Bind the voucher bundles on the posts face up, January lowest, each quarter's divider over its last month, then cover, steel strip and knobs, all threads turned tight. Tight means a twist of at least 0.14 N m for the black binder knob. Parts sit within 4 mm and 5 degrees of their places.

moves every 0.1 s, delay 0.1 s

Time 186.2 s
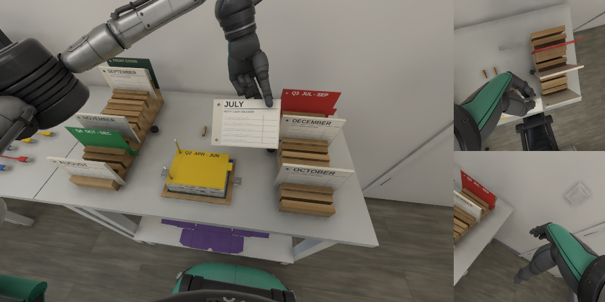C554 R615556299500600501514499599096t515488623i521606624m504606625r487607622l472604602e627538196 L521569329537553424499418442002t514461624i524446625m506443625r490457556l478458551e434541305 E508545

L470517493481501503500
L470518493480500504500
L470518493480500504500
L470517493481501503500e493510496
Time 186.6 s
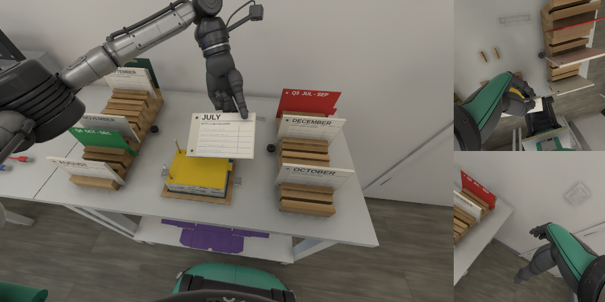C554 R615556299500600501514499599096t515488623i521606624m504606625r487607622l472604602e627538197 L508575326535531412503405468002t514461624i524446625m506443625r490457556l478458551e430547303 E508545

L471517493481501503500e493503497
L474516494483501503500e494499499
L479513495486501503500e496499499
L487507497491501502500e498499499
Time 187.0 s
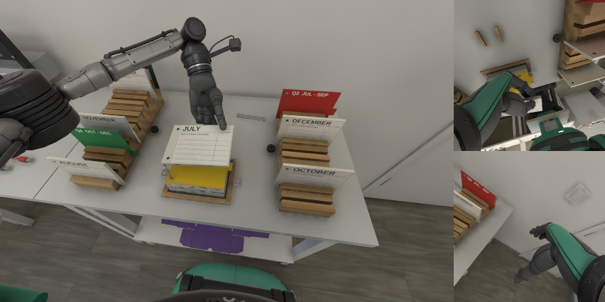C554 R615556299500600501514499599096t515488623i521606624m504606625r487607622l472604602e627538197 L497581323533509406506400493002t514461624i524446625m506443625r490457556l478458551e426549302 E508545

Le501499500
L500500499500500500500
hold
hold
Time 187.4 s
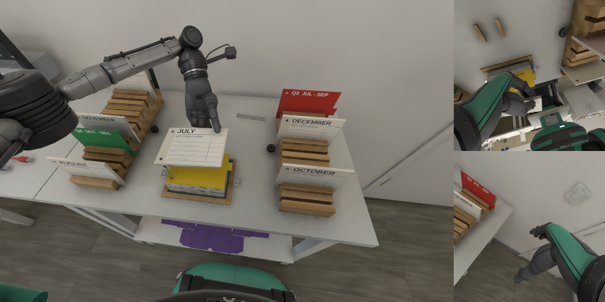C554 R615556299500600501514499599096t515488623i521606624m504606625r487607622l472604602e626538197 L495582322533504406506400498002t514461624i524446625m506443625r490457556l478458551e426549302 E508545

hold
L499502500500500502500
L499505500500499504500t505486495m499509496
L499507499499498504500
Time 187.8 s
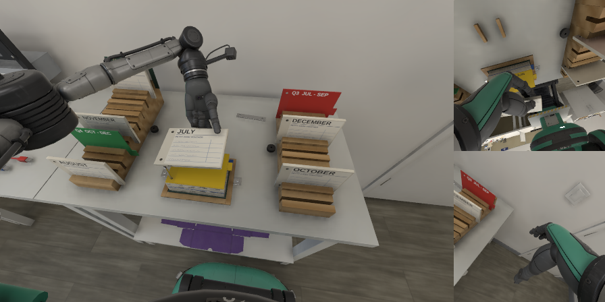C554 R615556299500600501514499599096t515488623i521606624m504606625r487607622l472604602e627538197 L494583322533505406508400498002t514461624i524446625m506443625r490457556l478458551e426549302 E508545

L500508499499498504500
L500508500
L500508500
L499508499
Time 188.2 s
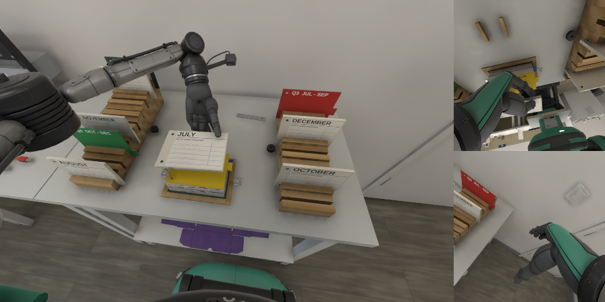C554 R615556299500600501514499599096t515488623i521606624m504606625r487607622l472604602e627538197 L494587322535506406512401499002t514462624i524446625m506443625r490457556l478458551e427550302 E508545

L500508499500499500500
L500508500500498500500
L500508500
L499508500
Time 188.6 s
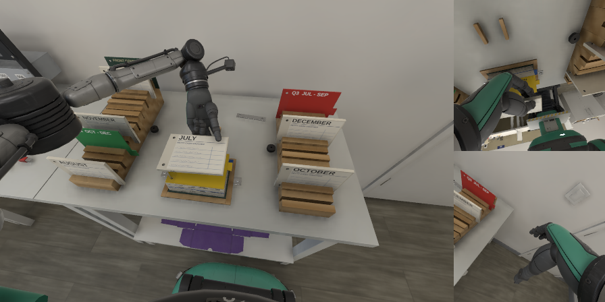C554 R615556299500600501514499599096t515488623i521606624m504606625r487607622l472604602e627538197 L494590322536505407512401499002t515462624i524446625m506443625r490457556l478458551e426551302 E508545

L500507500
L501505500
L501502499500502500500
hold
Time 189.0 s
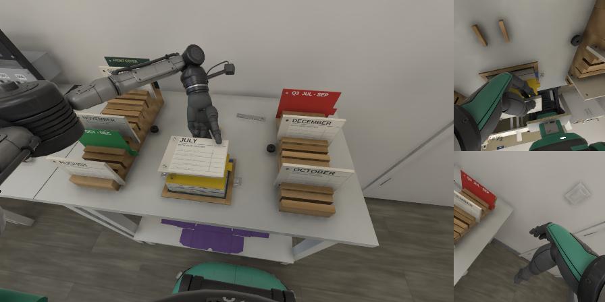C554 R615556299500600501514499599096t515488623i521606624m504606625r487607622l472604602e627538197 L494593322536505407512401499002t515462624i524446625m506443625r490457556l478458551e427553301 E508545

L500500500500502500500
hold
hold
hold
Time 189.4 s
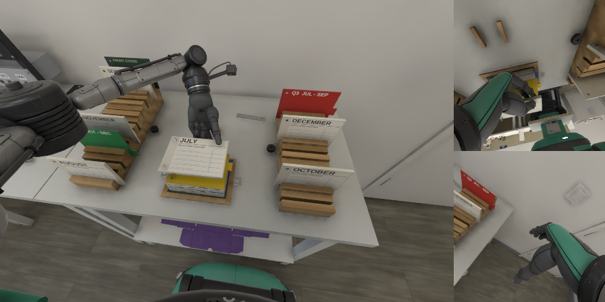C554 R615556299500600501514499599096t515488623i521606624m504606625r487607622l472604602e627538197 L494593322534505406512401499002t515462624i524446625m506443625r490457556l478458551e428553302 E508545

L500506500499500494500
L500512500499500488500
L499511499498500487500
L499504500498500489500
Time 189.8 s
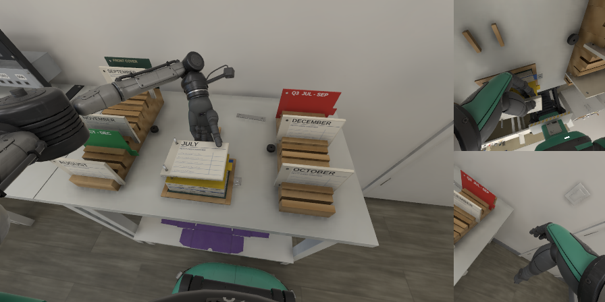C554 R615556299500600501514499599096t515488623i521606624m504606625r487607622l472604602e627538197 L494596322534501406502400500002t515462624i524446625m506444625r490457556l478458551e428555301 E508545

hold
L500499500500500498500
hold
hold
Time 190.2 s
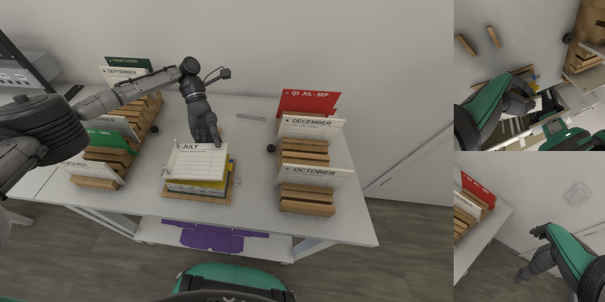C554 R615556299500600501514499599096t515488623i521606624m504606625r487607622l472604602e627538197 L494596322534497406494400501002t515462624i524446625m506444625r490457556l478458551e427558300 E508545

Lt503489497i499505498m500506497
Lt501496499i500502499m500502499
L501500501t500501500i500499500m500499500
L501499502501500499500i500498500
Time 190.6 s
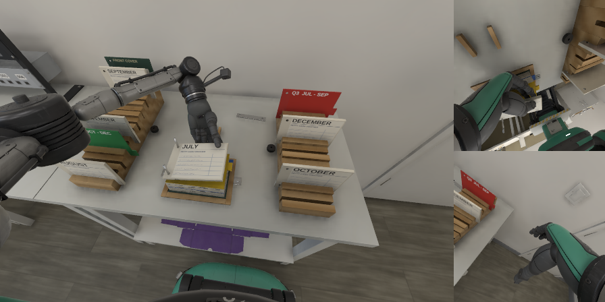C554 R615556299500600501514499599096t515488623i521606624m504606625r487607622l472604602e627538197 L494596322534497406494400501004t515463625i524445625m506443625r490457556l478458551e427557300 E508545

L501498508507500499500t501501500i500498500m500498500
L501496514513500498500t501502500i500498500m500498500
L501494516517500498500t500505500i500494500m500495500r500501501l500501501
L500490514518499497500m500495500r500501502l500500503e486485500
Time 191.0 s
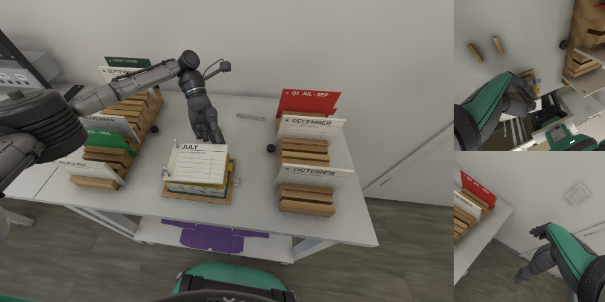C554 R615556299500600501514499599096t515488623i521606624m504606625r487607622l472604602e627538197 L495596326534508406492401489009t515465625i524442625m506440625r490457556l478458551e427556300 E508545

L495480509519499498500m500496500r500502506l500501503
L489470504519498498500m500499500r500501504l501503504
L486465500518498498500m500501500l501502504
L483466498518498498500r500502503l501501503
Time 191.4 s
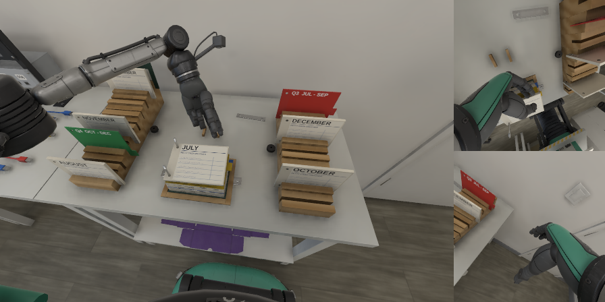C554 R615556299500600501514499599096t515488623i521606624m504606625r487607622l472604602e626538197 L492588330536532412490408462017t515469625i524437625m506436625r490459561l478461556e418549299 E508545

L480471495518498498500m500501500r500502503
L475477492518498498500r500501503l500500502
L468484487518499498500
L463490483518499498500
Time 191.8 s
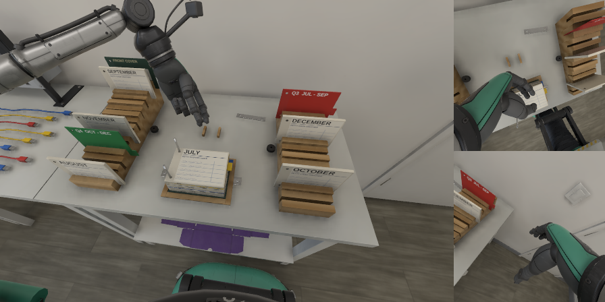C554 R615556299500600501514499599096t515488623i521606624m504606625r487607622l472604602e626538196 L483577328540553425489422439017t515469625i524437625m506437625r490461564l479461559e402543291 E508545

L460495479518499498500r500499501
L458497477518498498500
L457498477517498498500r500499501
L457498477517499498500
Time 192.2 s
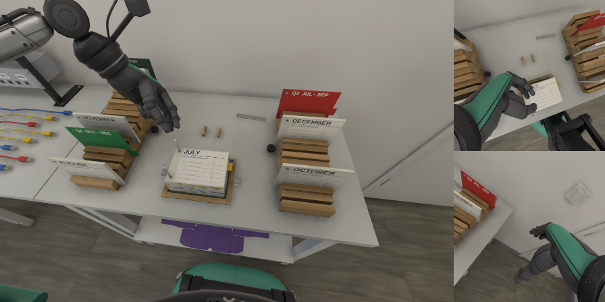C554 R615556299500600501514499599096t515488623i521606624m504606625r487607622l472604602e627538196 L466576320543570443489441420017t515469625i524437625m506437625r490460565l478461559e384540271 E508545

L458498477518499498500
L458498477518498498500e484482422
L458499478518498498500
L458500480518498498500
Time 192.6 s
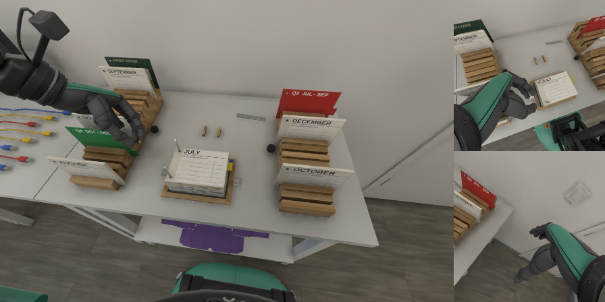C554 R615556299500600501514499599096t515488623i521606624m504606625r487607622l472604602e627538197 L449576311546582464490465407017t515469625i524437625m506437625r490460566l478461559e374532241 E508545

L461504483518498498500
L464508487518498498500
L467514493518498498500
L470518498517498499500
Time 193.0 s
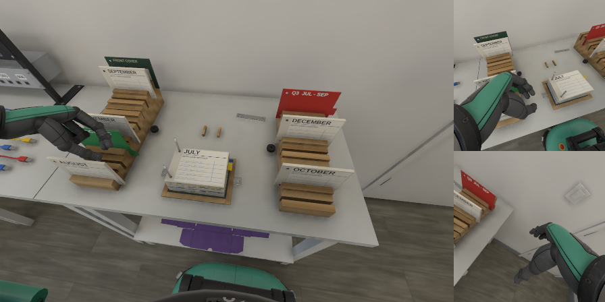C554 R615556299500600501514499599096t515488623i521606624m504606625r487607622l472604602e627538197 L433578306548587488492491401017t515469625i524437625m506437625r490460566l478461559e377528211 E508545

L475518500516499499500
L480516500513499499500
L488510500508499500500
hold
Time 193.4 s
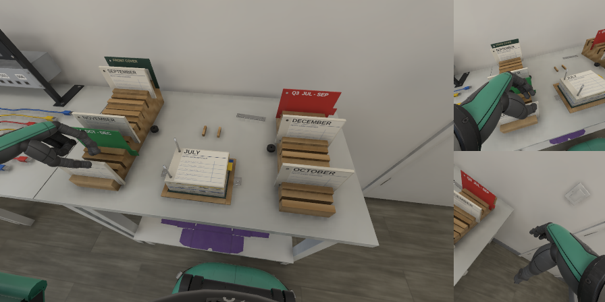C554 R615556299500600501514499599096t515488623i521606624m504606625r487607622l472604602e627538197 L423585306550586508495512401017t515469625i524437625m506437625r490460566l478461559e383532198 E508545

hold
hold
hold
L499507501500501500500e498505502
L498514501e498508504
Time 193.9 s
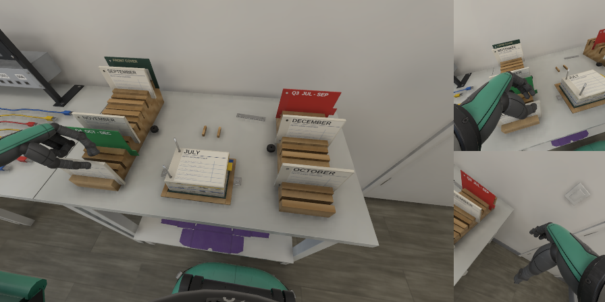C554 R615556299500600501514499599096t515488623i521606624m504606625r487607622l472604602e627538197 L423586306549587509495513401017t515469625i524437625m506437625r490460566l478461559e383532197 E508545

L498517501e498506505
L499516500e498502504
L500510500
hold
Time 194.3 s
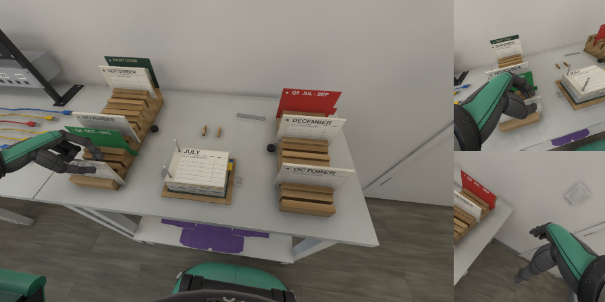C554 R615556299500600501514499599096t515488623i521606624m504606625r487607622l472604602e627538196 L422592307549587508494513401017t515469625i524437625m506437625r490460566l478461559e382535198 E508545

hold
Lt500497500i500503500m500503500
Lt500494500i500505500m500505500
Li500505500m500505500
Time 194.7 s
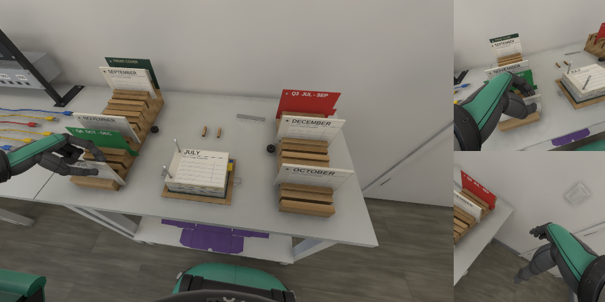C554 R615556299500600501514499599096t515488623i521606624m504606625r487607622l472604602e627538197 L422593307549587509494513401016t515468625i524438625m506438625r490460566l478461559e382535199 E508545

Lt500495500i500506500m500505500
Lt500495500i500506500m500505500
Lt500500499i500503500m500505500
Lt501494498i499503499m500502499
